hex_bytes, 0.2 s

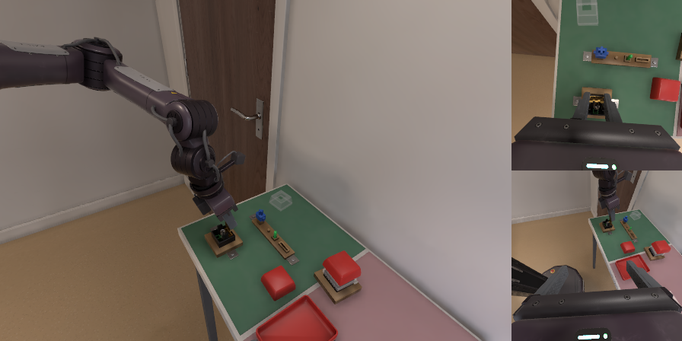R -52 309 89, -17 65 74, 95 -11 31, 110. L -59 459 456, 27 95 17, 55 0 -84, 25. Camera 529, 1 56 83, 100 -2 0

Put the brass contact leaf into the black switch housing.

8008008008008008000007DE807869800800800D03
